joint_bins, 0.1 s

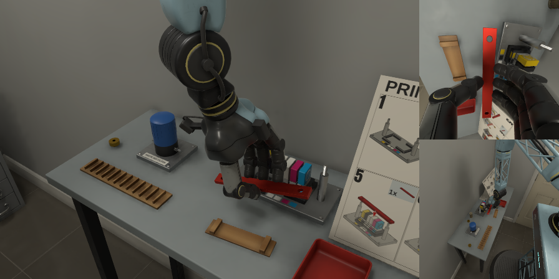R joints 43 63 -3 121 -7 -25 -33, 459 -419 93, 26 -25 -93, 96 -5 28, 16, tips 0 -23 175, 30 16 177, 0 17 177, -30 17 178. Torso joints 804. Camera -22 -605 536, 71 42 -56, 47 -88 -6

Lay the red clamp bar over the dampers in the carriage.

131 124 134 118 127 154 130 3 128 128 128 128 128 128 128 128 128 128 128 128 128
